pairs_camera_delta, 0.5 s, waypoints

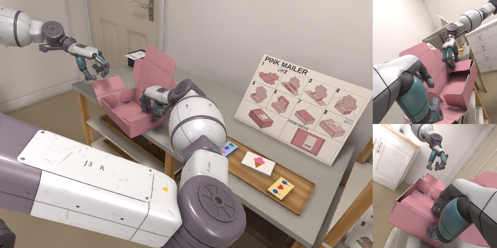R -141 -42 975, -31 57 76, -57 -75 33, 37, tips 21 29 154, 29 86 154, 6 87 154. L -365 -193 1062, 34 85 40, -92 21 34, 14, tips 24 -33 133, 26 -82 135, 9 -54 93. Base. Camera 641, 9 -79 -60

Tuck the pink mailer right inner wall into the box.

R: position x=+2 y=+4 z=+3 rotation rx=-0.7 ry=+0.2 rz=+0.0 grip=-1 thumb thumb_x=+0 thumb_y=+0 thumb_z=+0 index index_x=+0 index_y=+0 index_z=+0 middle middle_x=+0 middle_y=-2 middle_z=+0 | L: position x=+10 y=-2 z=+19 rotation rx=-15.3 ry=-13.9 rz=-4.7 grip=-1 thumb thumb_x=+0 thumb_y=+0 thumb_z=+0 index index_x=+0 index_y=+0 index_z=+0 middle middle_x=+0 middle_y=+0 middle_z=+0 | base forward=+0 left=+0 turn_left=+0.0
